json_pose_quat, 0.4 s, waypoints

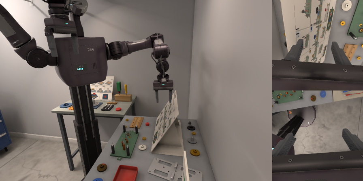R 333 -136 605, 0 0 -100, 59 -81 0, 110. L 422 334 295, 0 6 -100, -75 -67 -4, 63. Base. Camera 995 -271 622, -78 55 -30, 59 80 -5
{"right": {"position": [0.333, -0.136, 0.605], "rotation": [0.001, 0.950, 0.311, 0.000], "gripper": 0.110}, "left": {"position": [0.422, 0.334, 0.295], "rotation": [0.025, -0.913, 0.408, 0.011], "gripper": 0.063}, "base": [0.000, 0.000, 0.000]}

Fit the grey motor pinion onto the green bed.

{"right": {"position": [0.333, -0.135, 0.606]}, "left": {"position": [0.451, 0.474, 0.327], "rotation": [0.022, -0.910, 0.414, -0.026]}}
